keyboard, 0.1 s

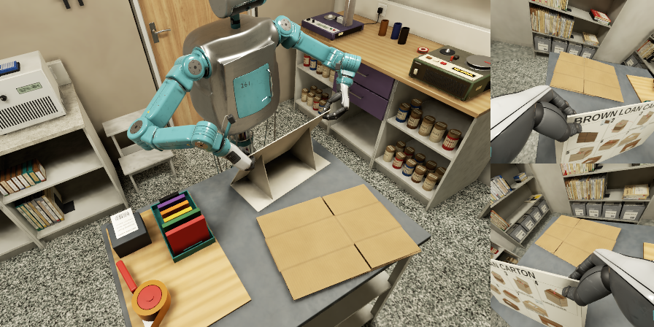R -33 726 789, 33 62 71, 53 50 -68, 0, tips 15 38 124, 19 50 125, 5 51 125. L 268 728 1020, -79 58 -19, -53 -51 68, 0, tips 14 -39 124, 20 -51 125, 3 -52 125. Base. Camera 972, -5 69 72, 100 7 0

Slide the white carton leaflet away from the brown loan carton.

R> a9 w8 e1 L> a6 r1 w3 e2
